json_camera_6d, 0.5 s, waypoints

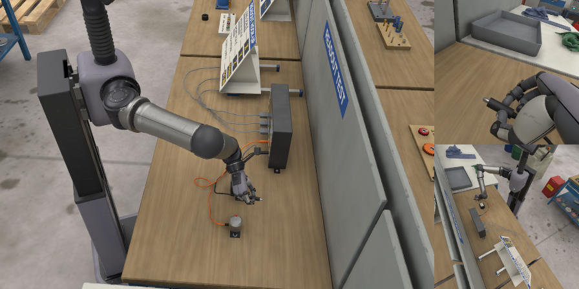R 125 187 1311, 56 67 49, -22 69 -69, 3, tips 14 27 89, 16 48 92, 6 38 52, -8 35 47. Base. Camera 1135, 0 -71 -71
{"arm": {"position": [0.125, 0.187, 1.311], "rotation": [0.800, -0.279, -0.530, -0.217, 0.689, -0.691], "gripper": 0.003, "thumb": [0.014, 0.027, 0.089], "index": [0.016, 0.048, 0.092], "middle": [0.006, 0.038, 0.052], "ring": [-0.008, 0.035, 0.047]}, "base": [0.000, 0.000, 0.000]}

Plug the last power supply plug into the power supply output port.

{"arm": {"position": [0.005, 0.136, 1.358], "rotation": [0.827, -0.322, -0.460, -0.118, 0.701, -0.703], "gripper": 0.000, "thumb": [0.015, 0.032, 0.087], "index": [0.017, 0.041, 0.088], "middle": [0.005, 0.037, 0.053], "ring": [-0.008, 0.035, 0.047]}, "base": [0.000, 0.000, 0.000]}
